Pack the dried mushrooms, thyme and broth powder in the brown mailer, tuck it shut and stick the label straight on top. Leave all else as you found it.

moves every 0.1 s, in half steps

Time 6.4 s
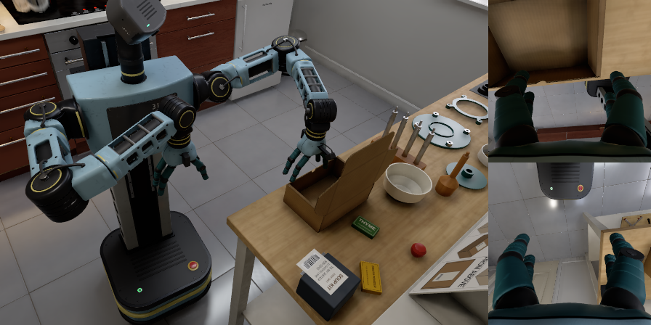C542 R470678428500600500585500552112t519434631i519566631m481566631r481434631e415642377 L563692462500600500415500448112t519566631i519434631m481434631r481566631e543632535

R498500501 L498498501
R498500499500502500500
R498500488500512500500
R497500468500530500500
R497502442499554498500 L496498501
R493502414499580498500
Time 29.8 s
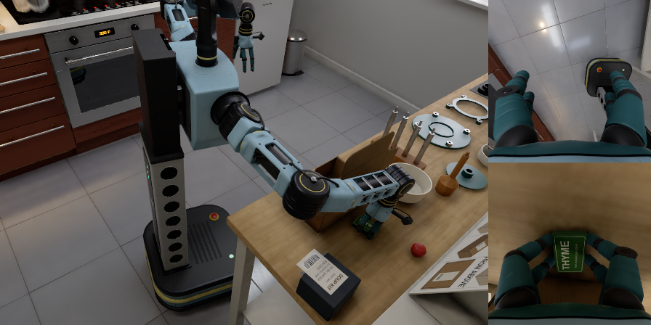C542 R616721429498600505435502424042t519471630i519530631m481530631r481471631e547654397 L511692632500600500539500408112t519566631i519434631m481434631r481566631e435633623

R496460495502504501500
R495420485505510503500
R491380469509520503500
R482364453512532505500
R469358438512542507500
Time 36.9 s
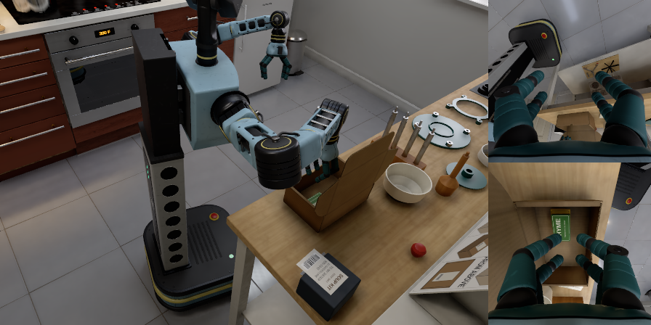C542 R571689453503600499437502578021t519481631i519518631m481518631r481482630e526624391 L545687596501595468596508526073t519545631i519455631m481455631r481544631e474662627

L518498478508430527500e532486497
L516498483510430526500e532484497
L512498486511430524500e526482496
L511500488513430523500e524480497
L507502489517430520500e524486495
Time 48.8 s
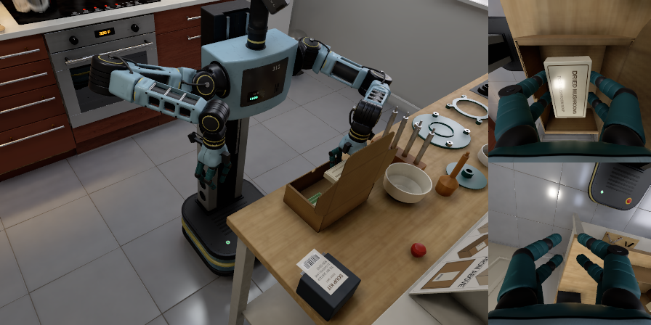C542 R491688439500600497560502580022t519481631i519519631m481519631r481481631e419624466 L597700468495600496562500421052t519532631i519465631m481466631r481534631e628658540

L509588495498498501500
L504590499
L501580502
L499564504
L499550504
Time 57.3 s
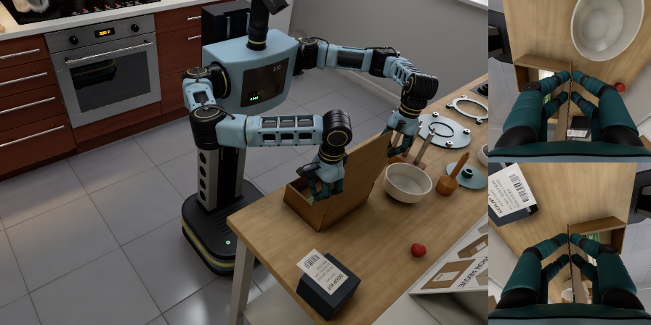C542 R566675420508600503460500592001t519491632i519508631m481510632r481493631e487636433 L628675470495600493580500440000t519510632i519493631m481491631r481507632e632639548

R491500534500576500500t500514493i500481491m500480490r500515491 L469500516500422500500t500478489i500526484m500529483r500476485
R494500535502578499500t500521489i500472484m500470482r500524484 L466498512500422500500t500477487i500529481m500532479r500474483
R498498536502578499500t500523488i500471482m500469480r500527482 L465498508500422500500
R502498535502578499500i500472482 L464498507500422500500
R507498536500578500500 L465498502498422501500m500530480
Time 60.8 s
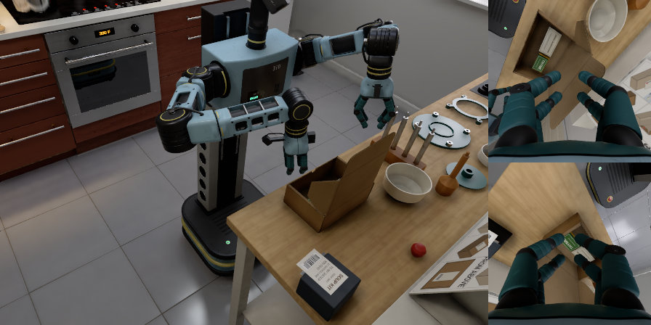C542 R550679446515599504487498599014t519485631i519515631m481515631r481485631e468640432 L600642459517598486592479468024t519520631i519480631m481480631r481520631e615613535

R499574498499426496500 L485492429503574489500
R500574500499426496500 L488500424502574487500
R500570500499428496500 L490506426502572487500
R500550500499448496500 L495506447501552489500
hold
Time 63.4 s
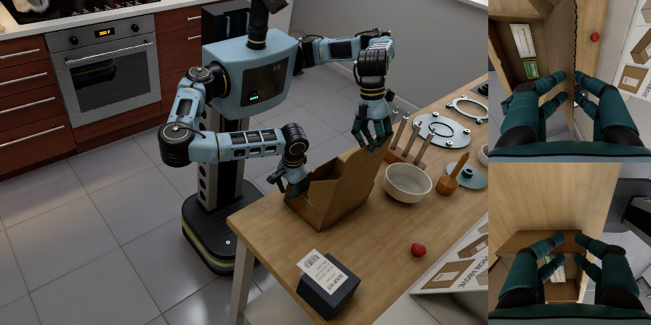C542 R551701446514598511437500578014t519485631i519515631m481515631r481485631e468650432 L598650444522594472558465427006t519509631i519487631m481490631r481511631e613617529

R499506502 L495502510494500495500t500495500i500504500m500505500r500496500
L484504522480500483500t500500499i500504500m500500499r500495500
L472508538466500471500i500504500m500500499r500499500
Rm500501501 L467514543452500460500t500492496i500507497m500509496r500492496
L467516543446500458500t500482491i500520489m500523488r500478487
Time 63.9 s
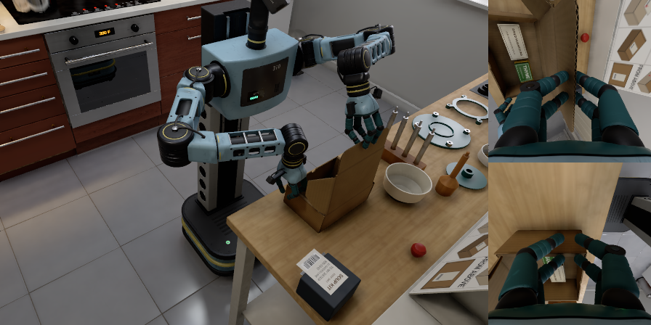C542 R551701446514598511437500578014t519485631i519515631m481514631r481484631e467650432 L595651448535584458552445435001t519509631i519492631m481492631r481509632e617615535

L472520538443500457500t500474485i500530479m500534478r500466476
Rr500501501 L475526535443500457500t500473484i500533477m500535475r500464474
Rm500502501 L478540530447500457500i500531478e493492498
R501506502e504494499 L479554527453500462500m500533476r500465473e485500479
L489568518464500471500i500529479m500533477r500464473e484512467
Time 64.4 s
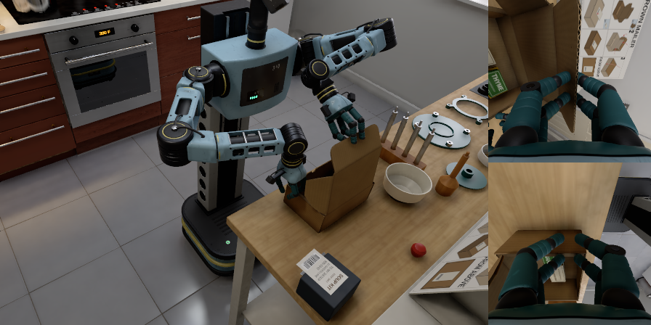C542 R551701446514598511437501578014t519485631i519515631m481514631r481484631e467650432 L590655455555547431530412463000t519507631i519495629m481495630r481508631e618613539

Rr500502500 L498576507473500481500e486524460
L505572496483500486500
Rm500502501 L510560491489500491500t500481490i500525485m500527483r500474483
L508536493498500499500t500494498i500510495m500511495r500492496
L503512497506498505500t500503501i500501499m500501499r500503501
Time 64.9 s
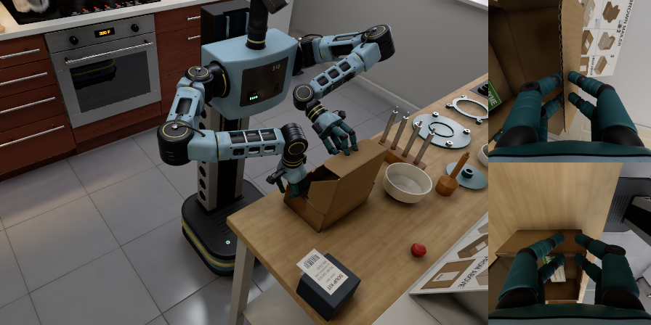C542 R551701446514598511437501578014t519485631i519515631m481515631r481485631e467649432 L590667455559531426520405476000t519504630i519491631m481491632r481504629e616617532

L499492504512498511500t500505501i500499498m500499498r500505501
L496482507517498514500t500507501i500498498m500498498r500507501
L490474516522500516500t500519500i500484499m500484498r500519500
R499500502t500494500i500506501m500507501r500495500 L485468521527500519500t500521500m500483500r500521500
R493472498500498500500t500486500i500514501m500518500r500485500 L484450524533500526500t500519499i500488501m500488500r500520499
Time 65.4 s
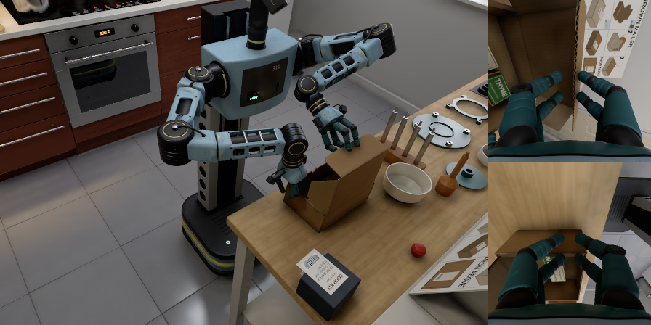C542 R551701446514598511437501578016t519484631i519516631m481515631r481485631e467649432 L588664457556545430528411465028t519523631i519479630m481480631r481522631e617616536

R486438494m500521500r500482500 L490438528539500532500t500507500m500494500r500513499
R475402485501494496500i500509500m500514499r500488500 L514440548541504538500i500495501m500495500r500507500
R464386477503492495500m500502500r500496500 L547456572537508539500t500498501r500499501e558512604
R460380470504492493500m500497500 L580476593533512540500r500495501e571536633
R464382463504492493500m500496500r500501500 L603492600529512539500t500499500e568552649
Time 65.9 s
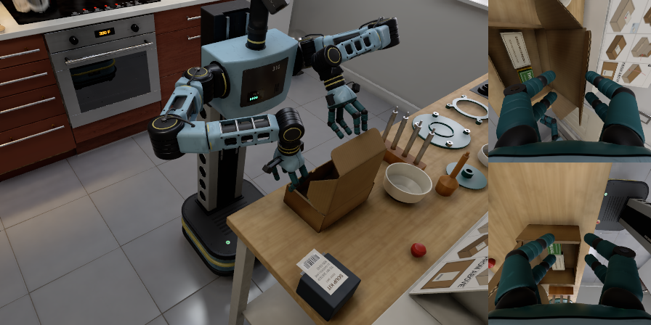C542 R546684442517598513434502575041t519471631i519529631m481532631r481470631e462644432 L593655467539573444546432443042t519530631i519472631m481472631r481532631e626616552

R486392448504492493500 L618506594529514541500
R512410429505490494500 L627516576532514545500
R543434414505492494500 L636528543536516550500
R563458406503492495500 L641538512539518553500
R573484409503494495500 L634552489540518555500
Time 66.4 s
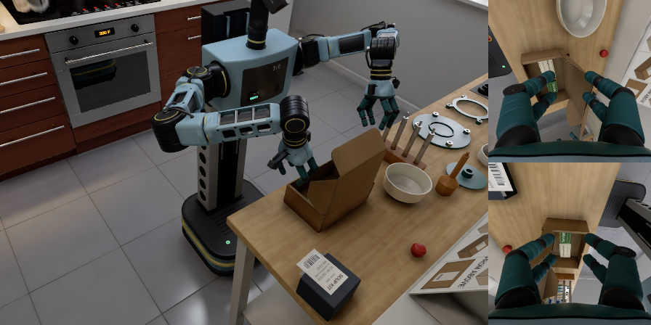C542 R549667428520596517430502571042t519471631i519529631m481529631r481470631e467639432 L618659481507592462555465425042t519529631i519471631m481471631r481529631e634628572

R573508422500496494500 L616562477536518552500
R558536451 L575576473529514539500
R540556480499498496500 L534580475519510528500
R520550496 L506562484510504514500
R507530502 L496536493
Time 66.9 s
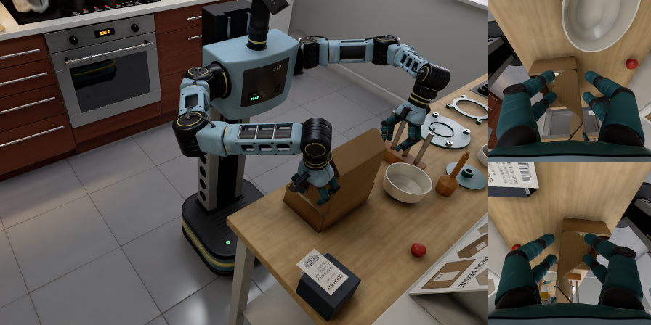C542 R561673418522596519428503569042t519471631i519529631m481529631r481470631e478641432 L632673476477595481553496415042t519529631i519471631m481471631r481529631e635635562

hold
hold
L498500501
hold
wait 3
R496498501 L498498499
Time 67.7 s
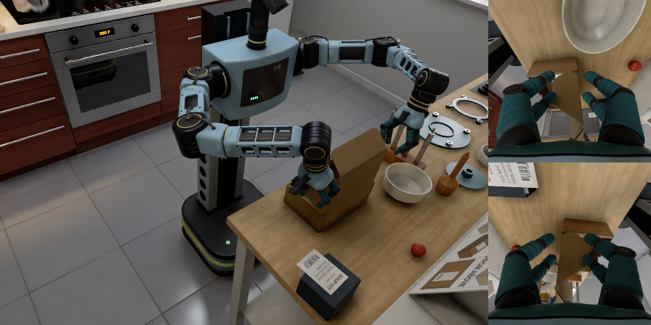C542 R561675418522596518428503569042t519471631i519529631m481529631r481470631e478642432 L632675476477596482553497415042t519529631i519471631m481471631r481529631e635635561

hold
hold
hold
hold
R519498513502500501500 L481496487502500501500
R537498524505500503500 L466496471505500503500
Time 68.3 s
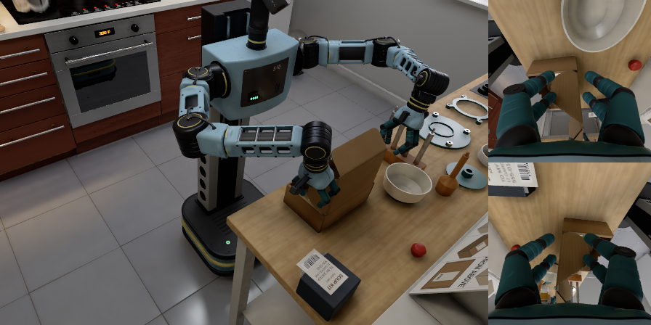C542 R562674419522596519428503569042t519471631i519529631m481529631r481470631e478642432 L631675474477596482553497415042t519529631i519471631m481471631r481529631e635635560

R552496532506500505500 L454494458506500505500
R552496534506500505500 L451496454506500505500e483486443
R545496532 L454496459
R535498531502502499500 L460496470m500500501
R516502526 L471500486
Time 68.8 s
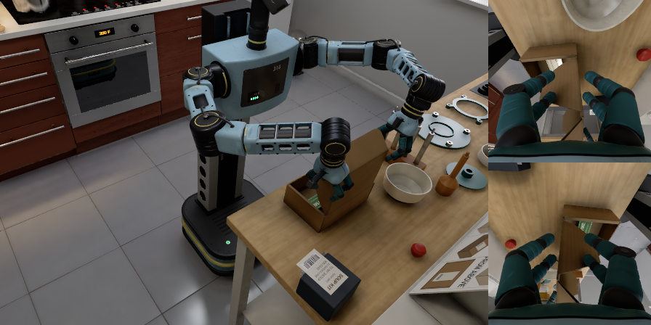C542 R572674425520596522428499570042t519471631i519529631m481529631r481470631e489640433 L622674466474596485553501415042t519529631i519471631m481470631r481529631e632633551

R501506523497502497500 L477504499498498499500
R487512525488500489500 L477512515489498493500
R478518530478500482500e432510489 L475518526480500483500m500501500
R472526533470500476500e416512490 L472524533472500477500
R471530536467500474500e417514494 L471528536467500474500
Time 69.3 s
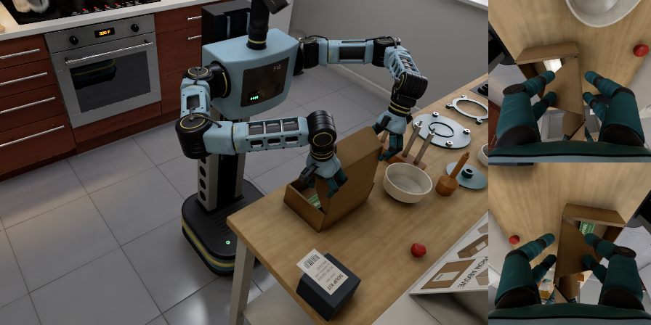C542 R569677430530595509429515569042t519471631i519529631m481529631r481470631e480642432 L618677469484595475553487416042t519529631i519471631m481471632r481529631e634633557

R472534533467500472500e422516498 L471532534465500473500
R474536531469500472500 L472534531465500473500m500501499
R476536530469500472500 L473536529467500472500
R477536528469500474500r500502500 L475538528469500474500r500498500
R480536525472498477500r500502499 L478536525472502475500
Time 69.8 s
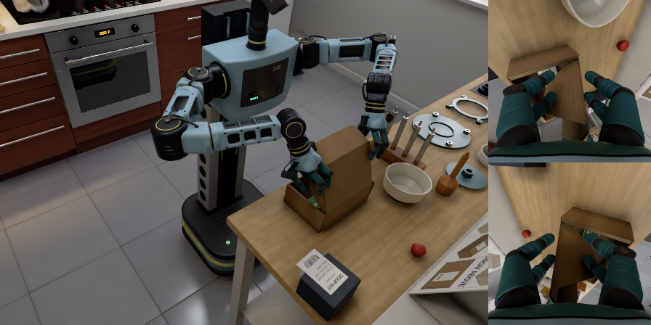C542 R564684435547587488435544562042t519471631i519529631m481529631r481469631e464645432 L613684475502588452548457423042t519529631i519471631m481471631r481531631e636637573

R484534522475498478500r500503499 L481534520473502479500r500497500
R487534519475500480500 L484532517475500480500
R488534516475500480500r500503500 L488534514475500480500m500501501r500496500
R489534514475500480500m500499500 L489534512475500480500m500501501
R491534511476496482500r500503500 L491534511477504480500
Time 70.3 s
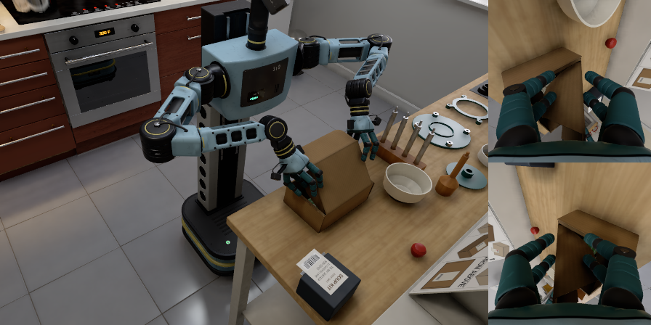C542 R562691438559576474443563552042t519471631i519529631m481530631r481470631e456650434 L611691478513577437539438432042t519529631i519471631m481471631r481530631e636642581

R491528505479482498500r500504500 L495530510492518480500
R491524498482468518500 L501526510511532480500r500497499e499496502
R492522494498462534500 L505522509531538491500
R493524496515466542500 L504522507543534506500
R492524500535476546500m500498500 L502524508553524524500
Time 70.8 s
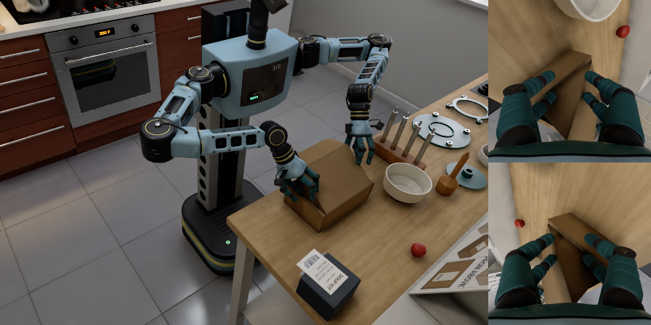C542 R560697438552583483425555536042t519471631i519529631m481529631r481471631e455650434 L611696480506584446520445419042t519529631i519471631m481471632r481529631e636642581

R495522504545486545500m500499500 L497522505554514534500
R497514505538492535500 L497514503540508530500m500500499r500497500
L496506501524504518500
Rm500501500 L497502503m500499500r500499500
R497500503 L497500503502500501500
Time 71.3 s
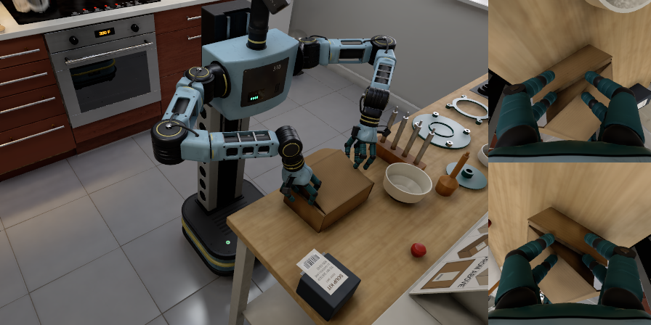C542 R560699439536593502415532541042t519471631i519529631m481528631r481472631e463649432 L610699481491593465523468408042t519529631i519471631m481471631r481527631e636640573

hold
Lr500500501
Rr500501500
hold
R500496500 L500494500
R503490495502500501500r500501499 L503488497r500501500
R508482491502498501500 L505482494502498501500
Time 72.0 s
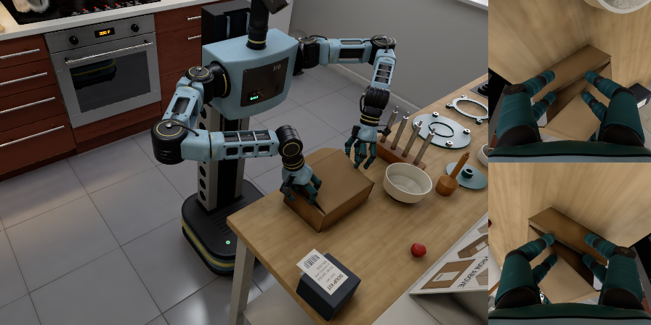C542 R560698439536593503415532541042t519471631i519529631m481529631r481472631e463649432 L611698480491593465523468408042t519529631i519471631m481471631r481528631e636640573

R509478489 L506478492
R509478489r500499500 L508478491
R507480489 L510478493
R507482488 L510480493
R507482488500500500500e512486498 L510482493e500498494
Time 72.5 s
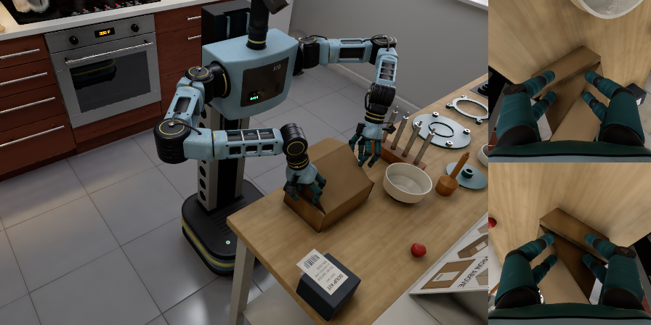C542 R562694436536593503414531541042t519471631i519529631m481529631r481472630e465648432 L613694479490594466524469408042t519529631i519471631m481471631r481529631e636639572

R498482480 L520482498e499490502
R486480467 L537480512
R490478445503506503500t500512500i500488500m500488500r500511501 L539458526501492498500t500509500i500491500m500491500r500509500
R513472425509514508500 L520422540505482494500
R547472413517526514500t500511500i500488500m500488500r500511500 L490388545508470491500
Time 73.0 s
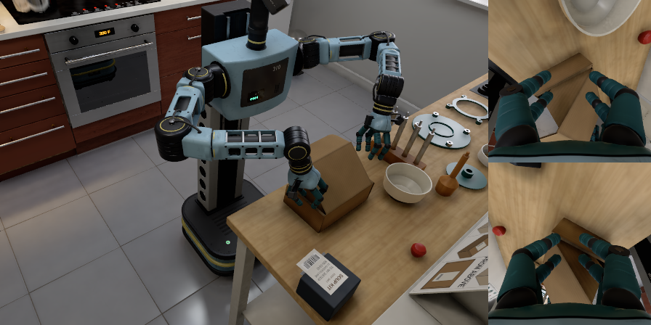C542 R562690426533594505415528545022t519481631i519520631m481520631r481480631e466646432 L618685482493594467528470409056t519537631i519464631m481464631r481535631e636637575

R580474413522536516500i500494500m500495500 L465370544512462490500
R604482442522538518500t500504499i500495499m500496499r500505499 L433384527514456490500
R617496486517536516500t500509497i500488496m500488496r500513496 L399416499515454487500e479422423
R622510530515530514500t500501500i500499500m500499500r500501500 L372452472515454487500e467416383
R622522557512528511500t500498501i500502501 L358480453513456488500e450420356
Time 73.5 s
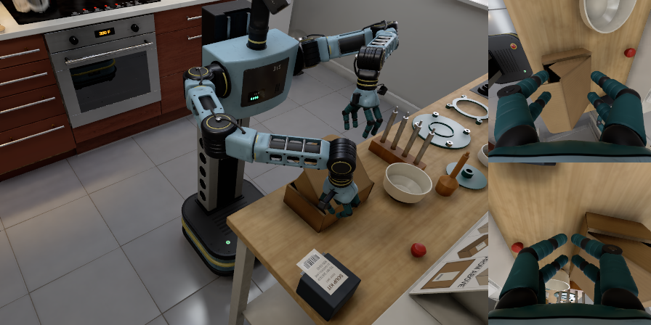C542 R583689419524596513426509567007t519488630i519511630m481512630r481489630e494643434 L602667484510596476553474419059t519538631i519462631m481462631r481537631e633624567

R619528571512526511500 L356504439510464491500e438436350
R619528577511524509500 L365522426e431460354
R600524568509520508500 L392528432
R562516546i500501500 L432520456500498500500
L469510480
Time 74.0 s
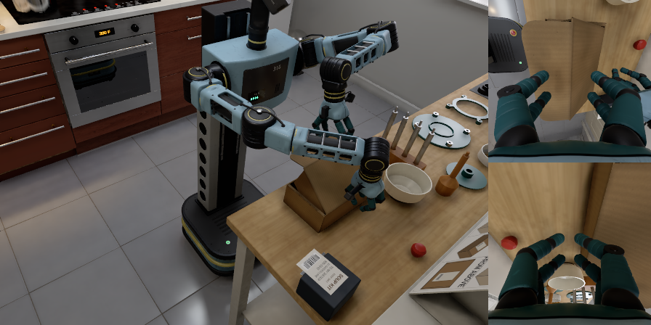C542 R603694431519597517435499576013t519485631i519515631m481515631r481485631e520644448 L581670472517597482562475425059t519538631i519462631m481462631r481537631e620615541

R507502510
R499498504499502498500
R499498502
hold
hold
R495518504 L495506504
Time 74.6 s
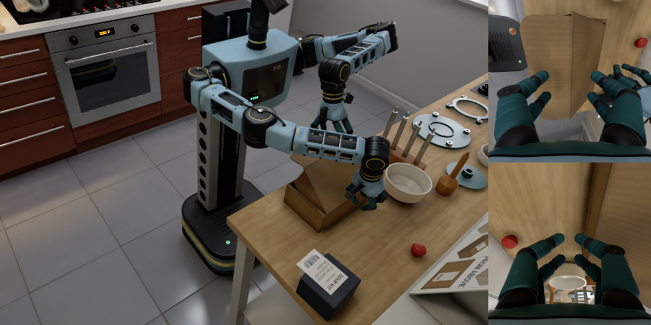C542 R604693432520596517436500577014t519485631i519515631m481515631r481485631e520645449 L580670471516597481562475425059t519538631i519462631m481462631r481537631e620615540

R492538507 L493514506
R490552509 L492522509501500502500
R490554509 L494524508
R490548509 L494524508
R490540509 L492526509
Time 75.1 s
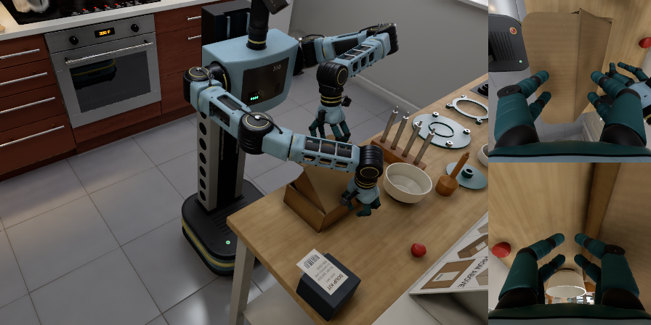C542 R603703433520596517436500577014t519485631i519515631m481515631r481485631e518649447 L579674472516597481562476425059t519538631i519462631m481462631r481537631e621616540

R492526507 L493532506498500499500
L497540503
L500546500495500497500
L505548494494500495500
L509544489494500493500
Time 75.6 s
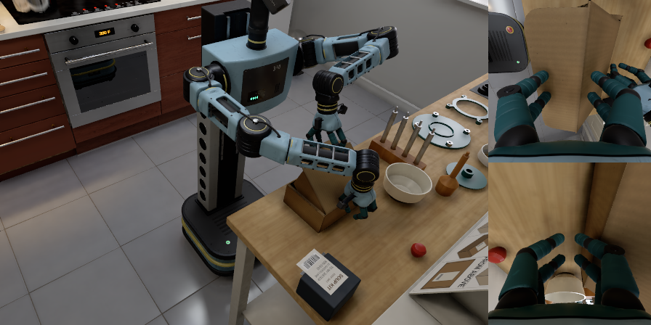C542 R602706434520596517436500577014t519485631i519515631m481515631r481485631e517651446 L579682472517596479562473426060t519538631i519462631m481462631r481537631e621619539

L514540483494500493500
L516532478492500494500m500501500
L518524478
L518518478493500496500
L517516480494500495500m500503500
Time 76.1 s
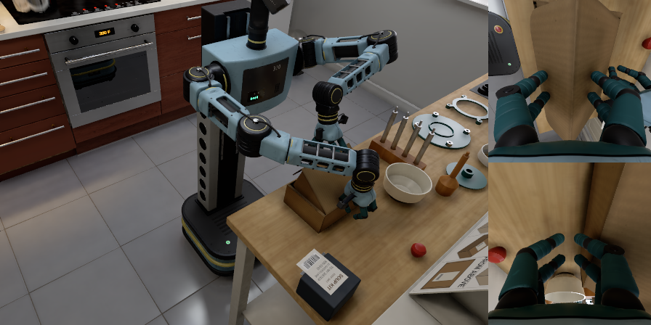C542 R602706434520596517436500577013t519485631i519514631m481515631r481485631e517651446 L582689468520595476561468427061t519538631i519461631m481460631r481537631e622622537

L512516486i500502500
Ri500502500 L506518492499500498500
L499522498501500502500i500503500m500504500
Ri500503501 L497526503
Ri500504501 L495530506503500503500m500505500
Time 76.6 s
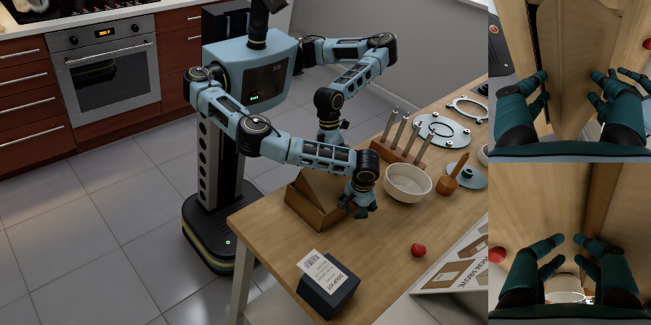C542 R602706434520597517436500577012t519485631i519513630m481515631r481485631e517650446 L583693467520595475561468427061t519538631i519461631m481460631r481537631e622624536

L493530506i500503500
Ri500505501 L495522504502500501500
L497516503i500504500m500506500
Ri500505502 L498508501e499502498
Ri500506502 Lm500507499e498498499
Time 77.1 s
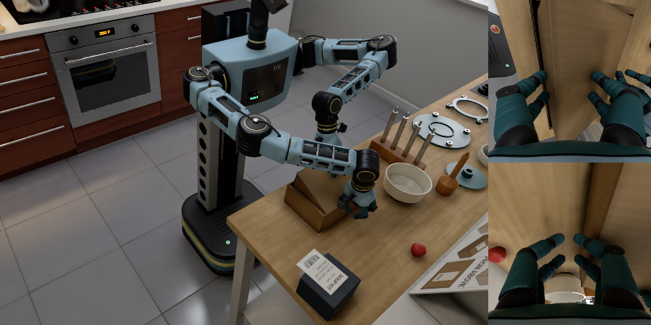C542 R602706434520596517436500577012t519485631i519513630m481515631r481485631e517651446 L583696468520595476561469427062t519539631i519461631m481460631r481538631e622625535

Li500505499
Ri500506502
Ri500507502 Lt500499500m500507499
R500486500 L499506502506500507500t500498501i500505500
R503462497498502501500 L493508506514500512500m500507500
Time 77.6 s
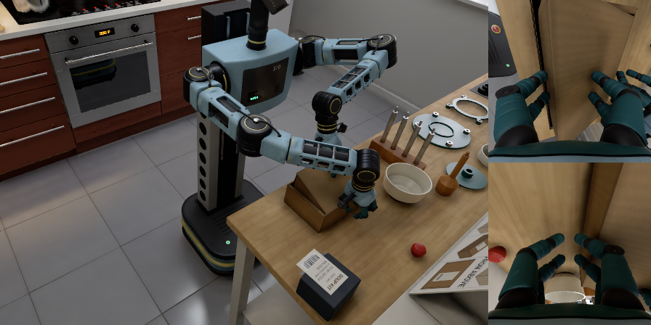C542 R602705434520597517436500577015t519485631i519516632m481515631r481485631e517651446 L583696468519595477561470427061t519539631i519462631m481461631r481539631e622625535

R498436488 L491514511522500518500m500507500
R483420478i500501500 L489518514528500523500r500498500
R457418467i500497499 L489520512528500523500
R424420456i500496499 L490520509525500520500t500496500i500501500r500497500
R398426451 L490520509522500516500i500498500m500502500r500497500
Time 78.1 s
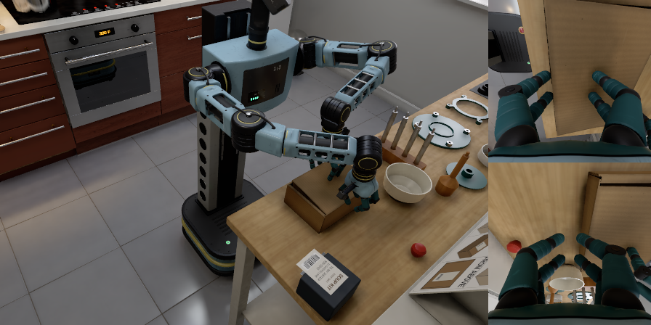C542 R595690428520597516437501577016t519485631i519517632m481515631r481485631e513644443 L581700470506600493564491423058t519540632i519465631m481466631r481538631e622629534

R379430453498500501500 L492522509519500515500i500497500m500501500
R369442468487502500500 L493518506514500512500t500496499m500497500r500498500
R362454493470504497500 Lm500496500r500500499
R356468520457504494500e332474469 Lm500496500r500501500
R353478538450504494500e335474487 Lm500497500
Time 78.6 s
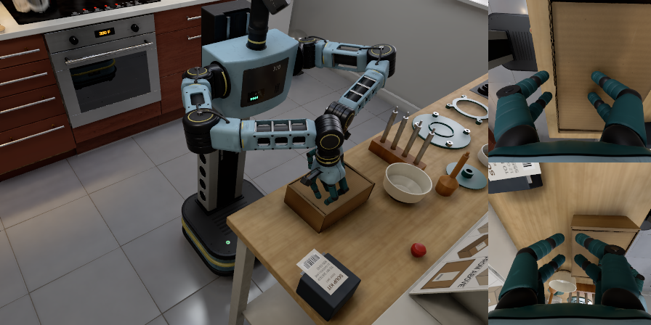C542 R569679424523597498439517577015t519485631i519516631m481515631r481485631e484638432 L580702471500600500564500423060t519539630i519463631m481464631r481538630e623632533

R354484548448506493500 L497508505
R356486550446506493500 Lt499496501
R382490544457506494500 Lr500500501
R425494529472502498500
hold
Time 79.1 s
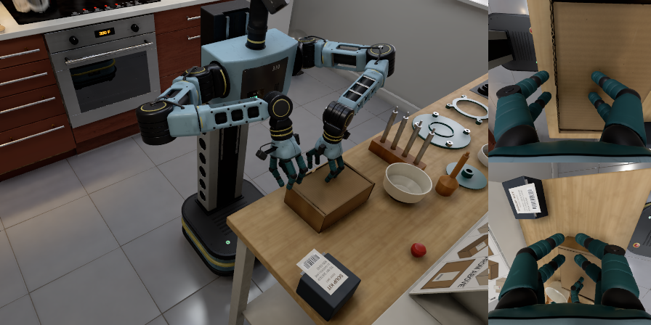C542 R545677431528590467443543570015t519485631i519516631m481515631r481485631e456636435 L580702471501600499564499423060t518539631i519463631m481462631r481539631e623632533

R491500505
hold
Lt500496500
R500502494498500499500t500495500i500504500m500505500r500495500 L497506503t500499500i500496500m500496500r500503500
R509518453486498488500 L499490502t500500501r500504500
R517538409472494475500 L499470502t500501500m500497500
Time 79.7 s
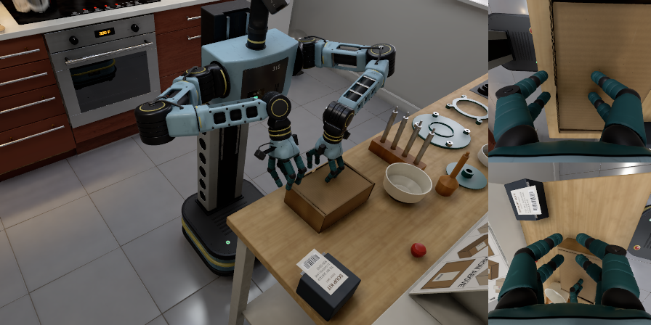C542 R545678429528589465443545569020t519482631i519518632m481518631r481482631e454637435 L580702471500600500564500423062t518539631i519460631m481460631r481539631e622632533

R523552374463492467500 L500450500
R522556360460492464500 L498442501t500502499r500501500
R523558355457492463500 L499456502t500502500
R523556361455492461500e475538508
R514542402466492471500e486526508
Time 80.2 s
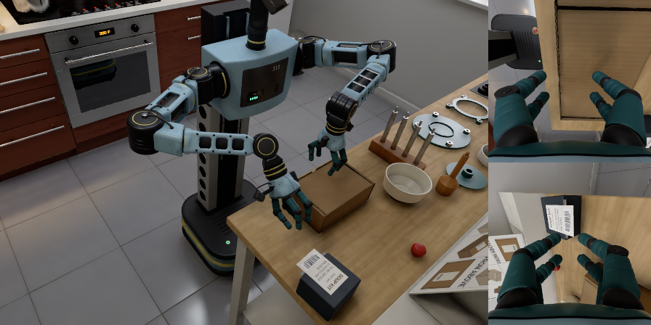C542 R551688401549568446454573551024t519480631i519520632m481520631r481480631e447646437 L580693471499600501564501423065t518541631i519459631m481459631r481541631e622628534

R508524450e490512503
Re497508503
hold
hold
hold
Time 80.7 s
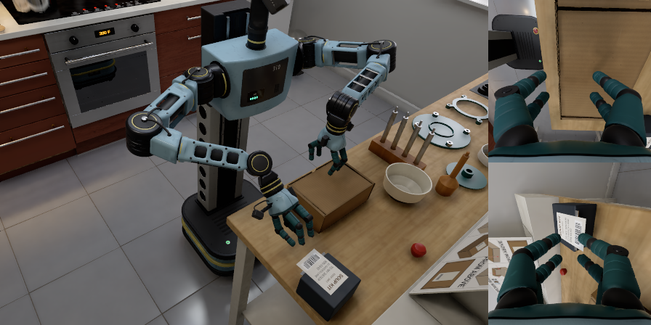C542 R552691394556560442459580543024t519480631i519520632m481520631r481480631e446648437 L580693471499600501564501423066t518541631i519459631m481459631r481541631e622628534

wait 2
L501500504
R501498504 L502500506
hold
L501500504
hold
L501500502
hold
R502502501498500501500
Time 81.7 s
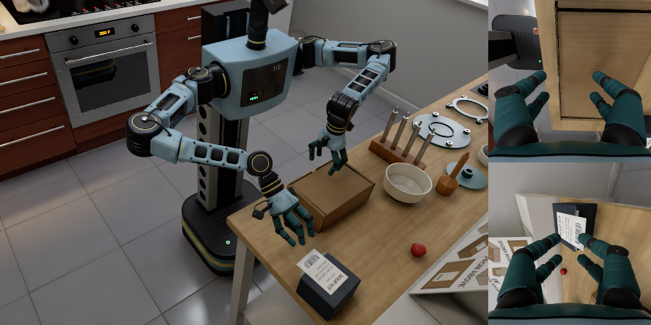C542 R552691394556560442459580543024t519480631i519520632m481520631r481480631e446648437 L580693471499600501564501423066t518541631i519459631m481459631r481541631e622628534

R510528493
R518558484
R521576481498500499500
R520574483t500506500i500494500m500495500r500504500
R518552484
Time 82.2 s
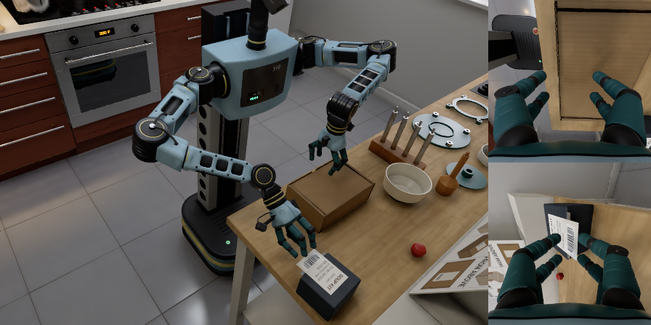C542 R555701391556559442459581542021t519481631i519519632m481519631r481481631e450652436 L580693471499600501564501423066t518541631i519459631m481459631r481541631e622628534

R518526484t500506500i500494500m500495500r500504500
R515506487t500506499i500494499m500495500r500504500
R510498493t500506500i500494500m500495500r500504500
R506496498t500505500i500494500m500495500r500504500
R500494500t500505500i500495500m500495500r500504500
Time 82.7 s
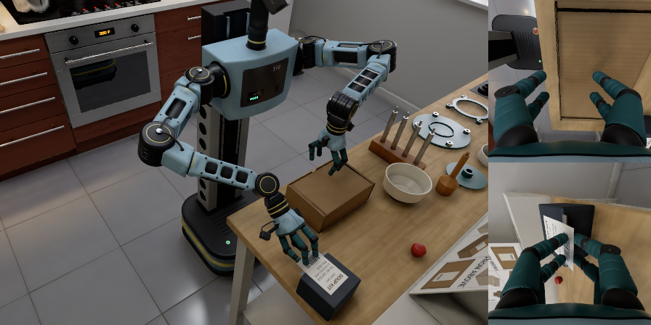C542 R558705388556559442459581542003t519491631i519510631m481512631r481487631e454653435 L580693471499600501564501423066t518541631i519459631m481459631r481541631e622628534

R499492502t500505500i500494500m500495500r500504500
R499492502t499500500m500495500r500504500
R499488502t500500499i500498499m500495500r500504500
R499482502t500500499r500505500
R495466506t500503499i500497498m500499499r500501499
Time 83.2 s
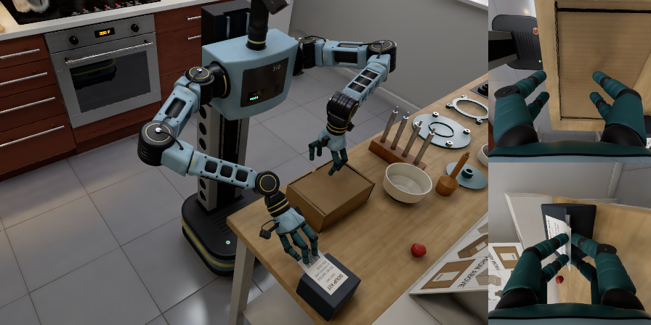C542 R558703388556559442459581542000t519491631i519507632m481507632r481491631e453653435 L580693471499600501564501423066t518541631i519459631m481459631r481541631e622628534

R494450508t500506498i500492497m500494497r500505497e490474501
R491432513t500508497i500487495m500489494r500510495
R491420513t500509496i500485493m500487493r500512494
R491414513m500488494
R491416513
